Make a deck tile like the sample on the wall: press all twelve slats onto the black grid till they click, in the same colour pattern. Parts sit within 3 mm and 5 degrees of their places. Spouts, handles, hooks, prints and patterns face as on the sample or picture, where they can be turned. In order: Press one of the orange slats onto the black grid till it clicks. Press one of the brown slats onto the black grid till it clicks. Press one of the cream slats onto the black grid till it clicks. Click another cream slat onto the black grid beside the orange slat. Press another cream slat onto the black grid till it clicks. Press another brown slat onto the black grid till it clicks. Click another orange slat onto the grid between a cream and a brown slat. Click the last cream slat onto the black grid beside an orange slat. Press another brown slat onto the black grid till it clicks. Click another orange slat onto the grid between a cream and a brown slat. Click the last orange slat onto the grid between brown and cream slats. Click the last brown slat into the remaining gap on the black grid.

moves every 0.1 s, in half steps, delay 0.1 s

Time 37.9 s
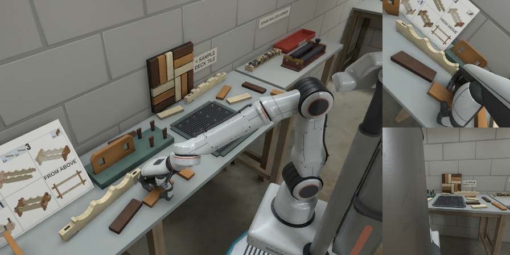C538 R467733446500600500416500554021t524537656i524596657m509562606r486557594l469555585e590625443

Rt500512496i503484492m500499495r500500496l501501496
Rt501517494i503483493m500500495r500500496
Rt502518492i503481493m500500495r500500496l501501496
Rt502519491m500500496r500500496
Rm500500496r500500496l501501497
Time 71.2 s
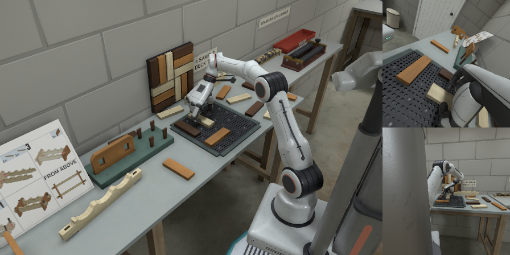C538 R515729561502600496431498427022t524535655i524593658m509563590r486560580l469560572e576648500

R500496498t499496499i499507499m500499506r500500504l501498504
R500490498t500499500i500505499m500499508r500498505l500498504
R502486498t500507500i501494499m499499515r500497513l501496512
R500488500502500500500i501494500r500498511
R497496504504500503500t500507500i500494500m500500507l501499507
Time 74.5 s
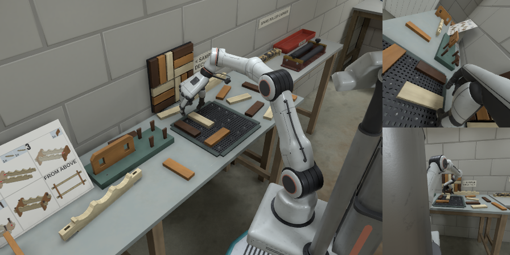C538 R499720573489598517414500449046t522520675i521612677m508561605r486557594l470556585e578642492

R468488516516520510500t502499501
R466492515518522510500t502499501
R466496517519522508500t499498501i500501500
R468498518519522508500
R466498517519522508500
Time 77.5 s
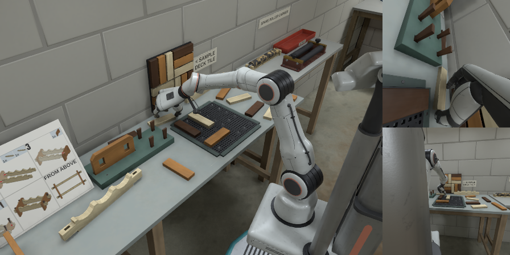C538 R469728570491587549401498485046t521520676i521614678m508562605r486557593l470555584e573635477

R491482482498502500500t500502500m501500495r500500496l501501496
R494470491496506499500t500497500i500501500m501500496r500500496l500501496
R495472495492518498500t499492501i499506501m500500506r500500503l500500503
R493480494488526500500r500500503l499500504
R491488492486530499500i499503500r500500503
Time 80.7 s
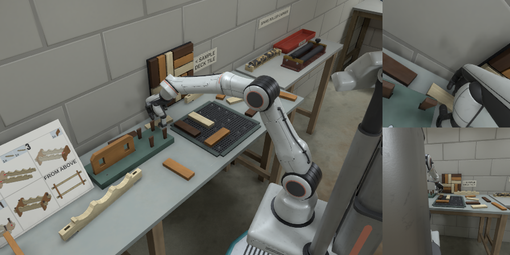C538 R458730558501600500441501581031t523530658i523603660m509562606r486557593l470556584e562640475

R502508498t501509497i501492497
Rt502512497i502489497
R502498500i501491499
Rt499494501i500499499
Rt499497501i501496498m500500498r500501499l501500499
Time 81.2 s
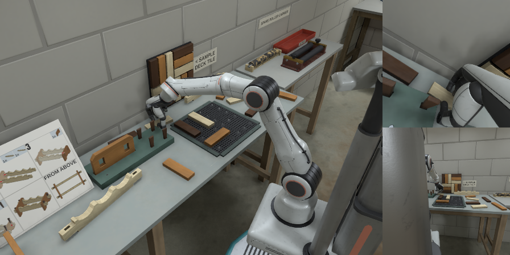C538 R458732558501600500441500581020t524537656i524595657m509562606r486557593l470556584e561640475

Rm500500496r500501497l501500497
Rt501504498i501493499m500500496r500501496
Rt501505497m500500496l500501497
Rr500500498
Rm500500498
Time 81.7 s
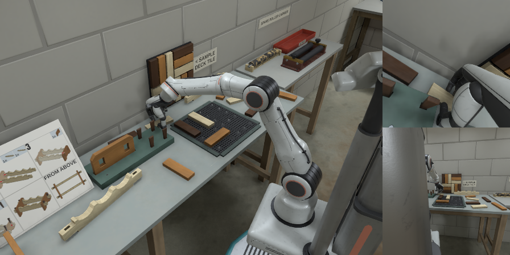C538 R458732558501600500441500581021t524534655i525591656m509562600r486558589l470557581e561640475

Rt500506498i500495498m500500498r499500498l500500499
Ri501494498r499501498l500500498
Rt500507498m500501498r500501498
hold
R500496498t501508497i501492497m500501497r500501498l501500498
R500478498
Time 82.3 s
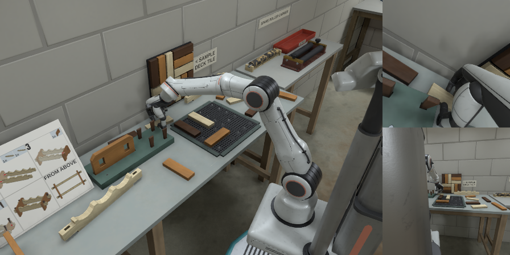C538 R458732558500600500441500581022t523534655i525591656m509563597r486558587l469557578e561640475

R502454498t501510497i502490496m500500497r499501497l501501498
R502428500500498502500
R502416500500496502500t501511497i502489496m500500498r500501498l500501498
R502406500500494500500
R507398497500494500500t500513496i501488495m500501498r500501498l500501498
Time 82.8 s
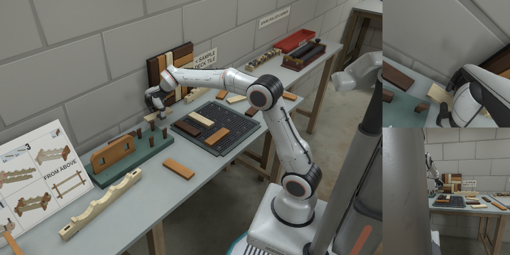C538 R458713558500600500439500579022t524534655i525591657m509563593r486560583l469558575e564637473

R526404491498494502500
R548416483t501514496i502487494m500501497r500501498l500501498
R570442476498496502500
R588466469498494500500r500501498
R597490467498494500500
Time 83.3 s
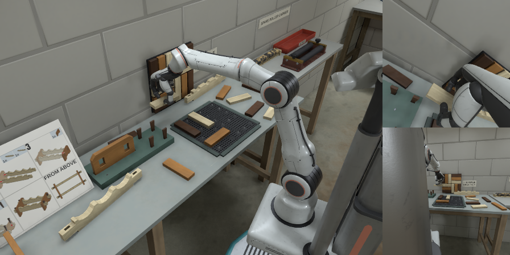C538 R472694553498600499435499576022t524534656i524591657m509564590r486561581l469559573e578630465

R597504465498494500500
R597520465498494500500
R592532468496496499500
R588546469496496499500
R584556470498494500500
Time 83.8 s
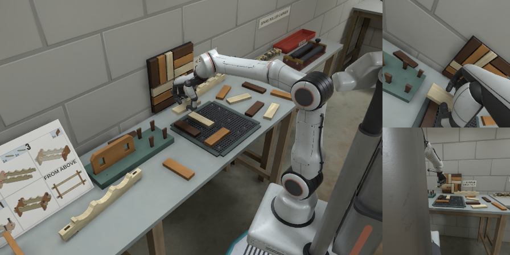C538 R495699544497600498432499573022t524534656i524591657m509564590r486561580l469559573e594625453

R577562473498494500500
R570564476
R564562478498496498500
R555554479498496498500
R542540484498496500500
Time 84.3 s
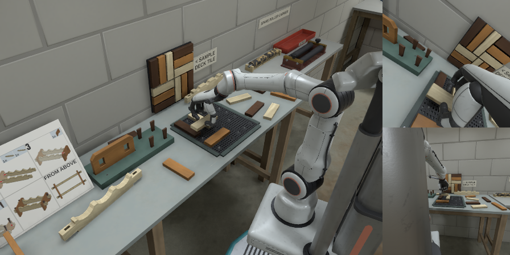C538 R516718537496600498428499570022t524534656i524591657m509564590r486561580l469559573e605624441

R531530490
R519516496
R507504497
Ri503486493m500500499r499500499l501500499
hold
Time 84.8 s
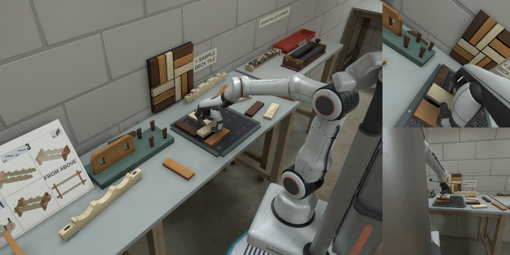C538 R520722535496600497427499569022t524534656i525591657m509564590r486561580l469559573e606624439

hold
hold
hold
R499504504
R496512507498502500500
R497518505
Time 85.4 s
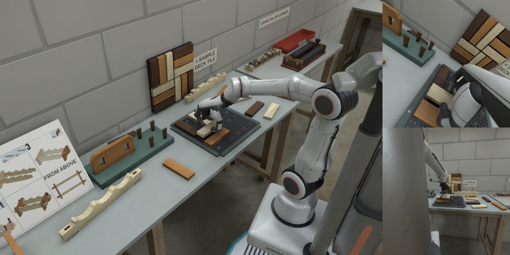C538 R520723536497600497427500569022t524534656i525591656m509564589r485561579l469559572e606624440

R500518502
R500516500
R500514500498502502500
R500514500
R502512500500500500500
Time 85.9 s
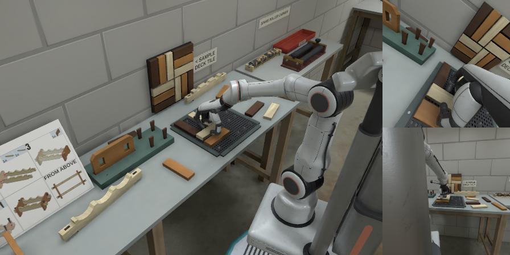C538 R519728537496600495428501570022t524534656i525591656m509564589r485561579l469559572e604624443

R502506498
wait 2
R500500500t500510497i501489495
R500498500t500504499i500496499l500500501
Rt500499500i500501500l500500501
Rl501500500
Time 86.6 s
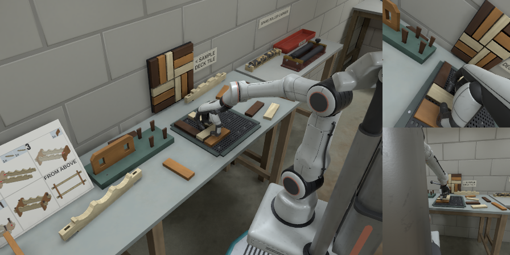C538 R519729537497600495428501570022t524534656i525591657m509564589r485561579l468559572e603624443

Rt500497500i500503500l501500500
Rt500497500i500503500
R500490500t500495500i500504500
R502484500t501508499i500497500m500498516r501496514l501496512
R504488501502500498500i500495500
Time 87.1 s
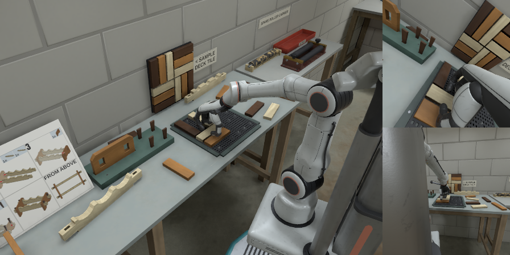C538 R519728537496600495428501570028t524530656i525595657m509564589r485561580l469559573e604624442

R506498501t501512499m500499513
R507502504502498498500t500504499i500497500l501500503
R509500504505498497500
R507500504t500501500
R507500504504498499500t500502500
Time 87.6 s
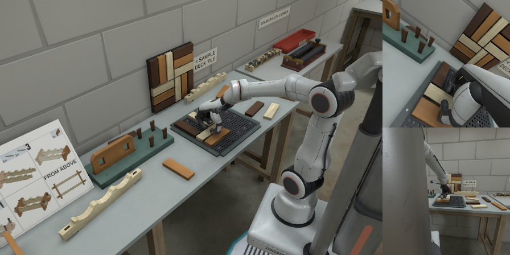C538 R521727538498600498428500569013t525541654i525589657m509562605r486557593l470555584e604624442

R507500504505498497500t499500500
R507500504t500501499i500497499m500500499r500500499l500500499
R504506503502500498500t500502500i499500500m500500501r499500500l500500501
R502516500t500503499i500498499m499500500l500500499
R500520498t500501500i500501500m500500501r500500501l500500501
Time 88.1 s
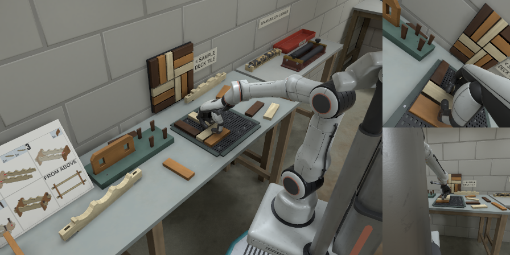C538 R523728539500600501427500568010t524544654i525588656m509561605r486557593l470555585e604624442

R502522498
R503526496t500500501
R503530496t500501501i499501502l501500499
R503530496t500503500i500498501m500501497r500501497l501501497
Rt501506499i501496500m500499495r500500496l501501496
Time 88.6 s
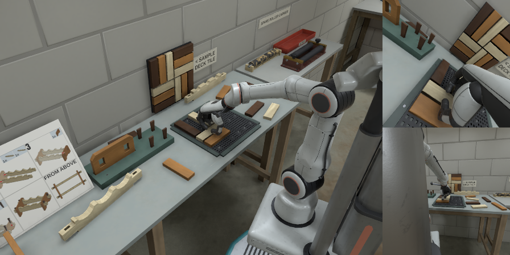C538 R522730539499600502427498569009t524544653i525587654m509561605r486557594l470555584e604624442

Rt501508499i501494499m500500495r500500496l501501496
Rm500500495r500500496l501501496
R503524495t500504501i500497501m500500495r500500496
R501502494t500502502m500500496r500500496l500501497
R505478497t500500502i499501502m500500496r500501496l500500497
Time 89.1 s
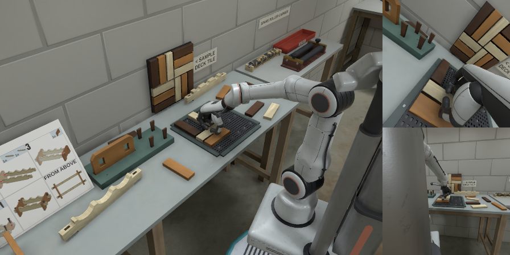C538 R523730539499600501427498569002t525550651i526583652m509562598r486557588l470557579e604624442

R521456508500496500500t500498501i499502502m500500496r500501496l500501497
R542442523500494500500t500497501i499503502
R568460539498494500500t499494502i499506502m500500501r499500501l501500501
R588484549498492500500t499487504i498513503m500500508r499500505l501497504
R597496553500492500500t498483504i497516504m500499510r500499505l501497505
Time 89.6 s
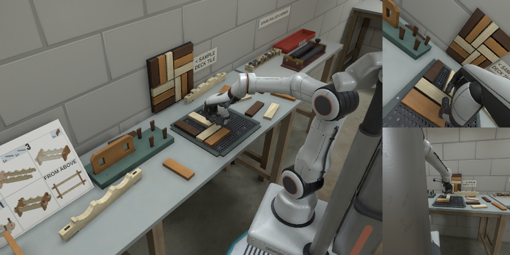C538 R534720545500600501424499565007t524546654i525588656m509561594r486557584l470558576e605624439

R599500553500492500500i498513503m500500509l501497505
R595502552498494500500m499501506r500500503l500500502
R597500555498494498500r500500503l500500503
R597500553498492498500r500500503
R599500553500492498500r500500503l500500502
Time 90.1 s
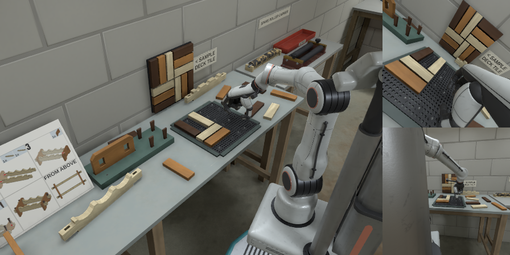C538 R561720560499600500420499559031t523530657i523603659m508562605r486557591l470555582e602624448

R597502553500494498500l500501502
R594502550498494498500r499500502
R595502552498492498500
R595502552500492498500
R586506547500494498500
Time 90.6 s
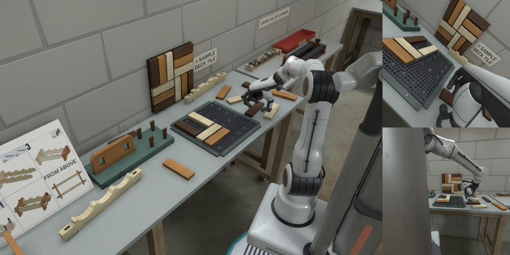C538 R588720574499600500415499553031t523531657i523603659m508562606r486557594l469556585e606626466

R575510540498494498500
R557514530
R543516521500498498500
R520510510
hold
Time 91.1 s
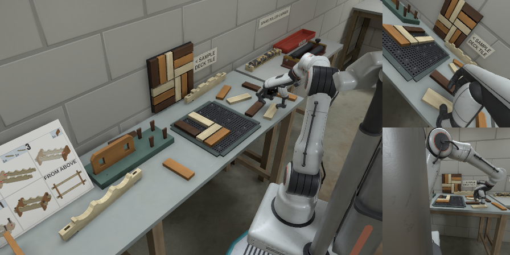C538 R604723583499600499413500550031t523531657i523603659m508562606r485557594l469556585e611630476

hold
hold
hold
hold
hold
hold
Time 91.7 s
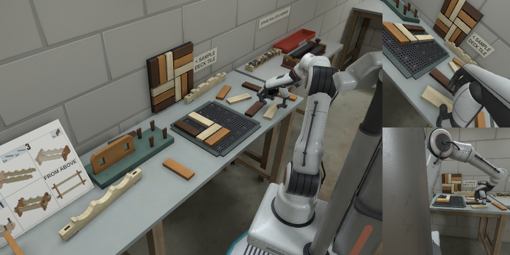C538 R605724584500600500413500550031t523531657i523603659m508562606r485557594l469556585e611630476

R496500497
hold
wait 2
R498510491
R497522487500498500500
R499526487
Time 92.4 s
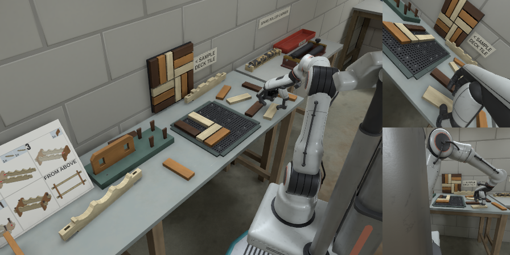C538 R604726582500600500413500549031t523531657i523603659m508562606r485557594l469556585e611630476

R500526492
R499520494
R498514498t501503497i501497497
R498508498t501508497i501492497
R498504498t502511498i502489498
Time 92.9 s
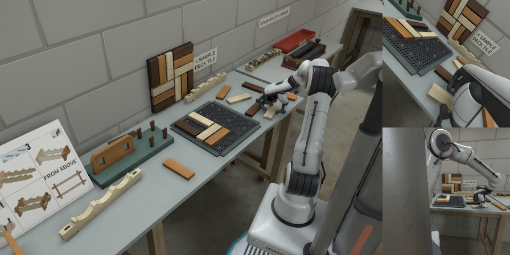C538 R604732581500600500413500549026t523534655i523600657m508562606r485557594l469556585e611630477

Ri501494499
Rt499494502i500495500
Rt499497500i500495498m500500499r500501499l501500499
Rt499502498i501491496m501500495r500500496l501500496
Rt501508496i502490497m501500495
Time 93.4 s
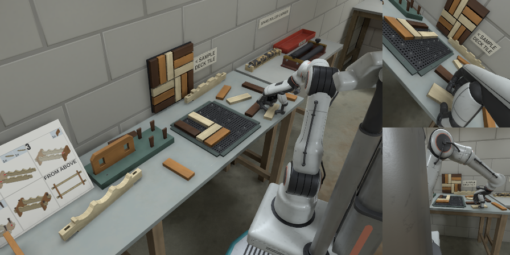C538 R604732581500600500413500549021t523535656i524592656m509562604r486557592l470556584e611630477

Rt501509496m500500495r500500496l501500496
Rt501510496i501490497m500500495r500500496l501501496
Rt501511496i501490496r500501496
Ri502489496m500500496r500501496l500501497
Rt501512496i502489495m500500496r500501496l500501497
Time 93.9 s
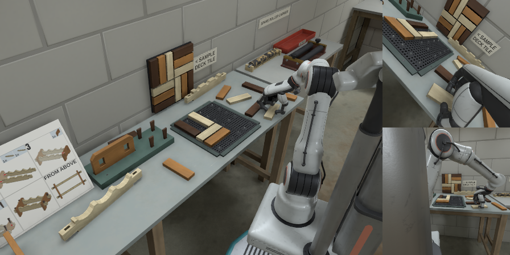C538 R604732581500600500413500549021t523535655i524591657m509562597r486557586l470557578e611630477

hold
Rt501513496i502488495m500501497r500501497l500501497
R498496500
R492478498t501514495i502487494m500501497r500502498l500501498
R482460496
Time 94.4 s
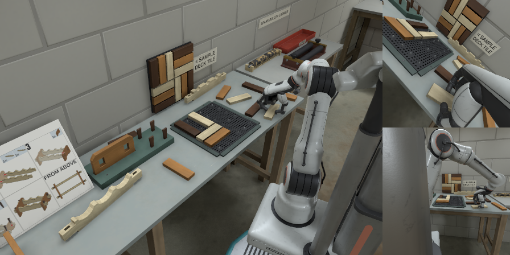C538 R604730581500600500413500549021t524535655i525591657m509563591r486558582l469559574e611630476

R458450493500504500500m500501498r499502498l500501499
R435452491500506500500
R415462486498508500500
R403474484498510502500
R399482485500512502500
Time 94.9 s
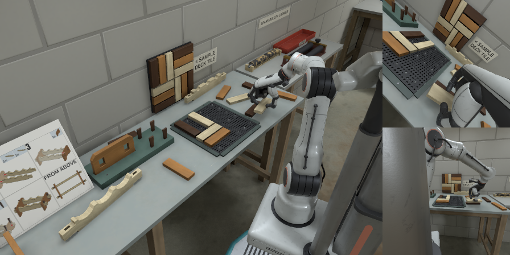C538 R585720578500600498416501554022t524534655i524591657m509564589r485560580l468560573e605627468

R399490483500510502500
R395494482499510504500
R397498485499510504500
R395500484500510502500
R401502484500510502500
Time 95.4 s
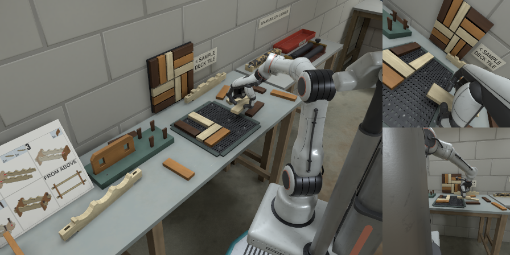C538 R556719574499600496422501563022t524534655i524591657m509564589r485560580l468560573e600626462

R409506485499510504500
R423510488501510504500
R438512491502506502500
R457512493500504502500
R476508495
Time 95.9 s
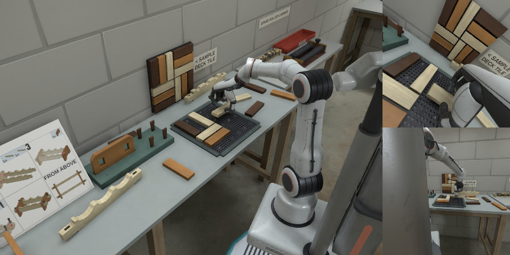C538 R537721572497600496426501568022t524534655i524591657m509564589r485560580l468560573e597626462

hold
hold
R502498500502500502500
hold
R500498498
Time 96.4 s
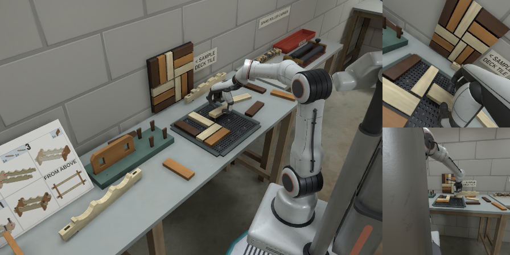C538 R536722571496600496427500568022t524534655i524591657m509564589r485560580l468560573e597626462

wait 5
R502498500
hold
R502498498
hold
hold
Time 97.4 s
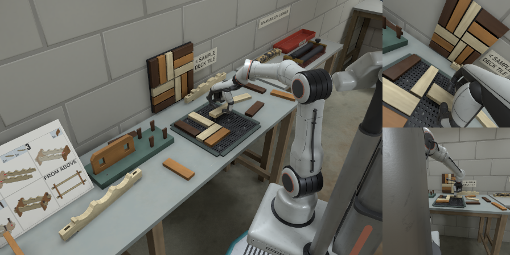C538 R536722572496600496427499568022t524534655i524591657m509564589r485560580l468560573e597626462

R502506498502502498500
R502514498
R500518498504502499500
R500518498504502499500
R501516496504502499500t500513496r500501499l501500499
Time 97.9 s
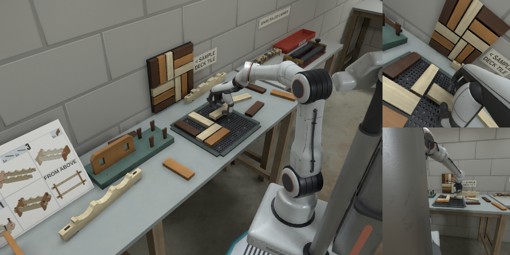C538 R536725572496600498428499569022t524534655i524591657m509564589r485560580l468560573e597626462

R502514498
R502514498
R500512500
R500506500
hold
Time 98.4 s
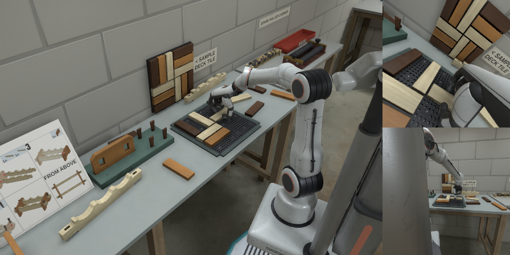C538 R536729571497600500429498570022t523534656i524591657m509564589r486561579l469560572e596626463

hold
Rt501510497i502490495
R500496498t500503499i500496499
Rt500499500i500501500
Rt500498500i500502500
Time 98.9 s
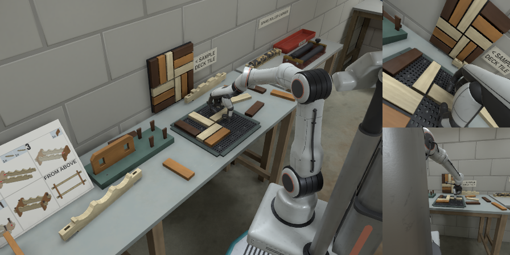C538 R536729571497600500429498570022t523534656i524591657m509564589r486561579l469560572e596626462

Rt500497500i500503500
Rt500496500i499507500m500499504r500499502l500499502
R500490500t500500499m500498509r501495505l501496504
R502484500t501508499i500496500m500498515r500497514l501496512
R504488501500500498500i500495500
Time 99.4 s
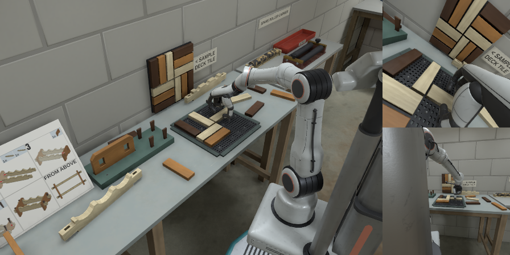C538 R536727572497600500429498570025t523533655i524597657m509561599r486556586l469556577e596626462

R507496504500498498500t501507500i501495500
R507500504i501496500
R509500504500498498500
R507500504t500502500
R507500506502498498500t500503500
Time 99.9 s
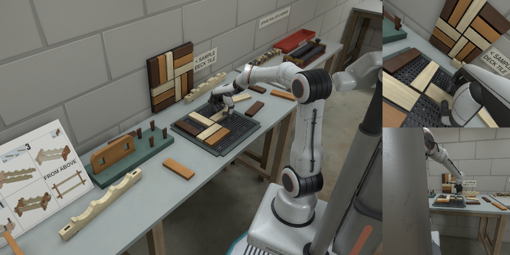C538 R538727573498600500428499569014t524540655i525590657m509561605r486557593l469555584e596626462

R507500506t500503500
R507500504500500498500t500500499i500497499
R506506501500500498500t501503498i501494498m500500497r500500497l501500498
R502514498t500500499i500499499m500500501r500500501l501500500
R500520498t500501501i499502501r500500501
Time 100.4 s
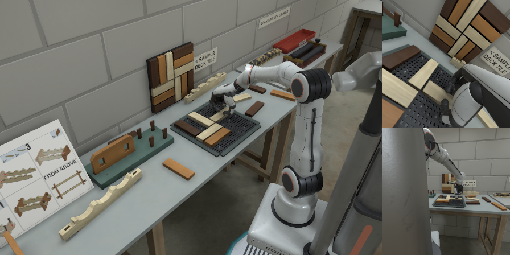C538 R540729574500600501427499568008t525544654i526585655m509561603r486557592l470555583e596626464

R500520498t500500501
R500524498i499504503l500500501
R500530498t500500502i499505503
R500532498i499506504
Ri498506504
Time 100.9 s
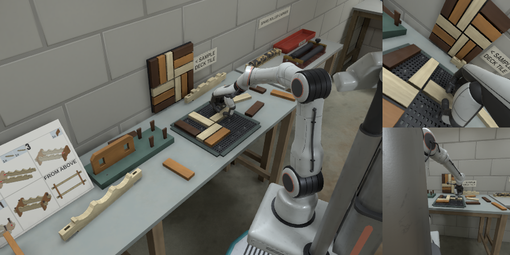C538 R540729574499600502427498568008t524545653i525586654m509561606r486557594l470555585e596626464

Rt500500504i498507505
hold
R500528498i498508506
R502508498t500499504i498508506
R510486502t500499504i498509506
R532468511500498500500t500498503i498508505
R561456523500496500500t500497500i499506502
R584466530498494500500t500492499i500503498
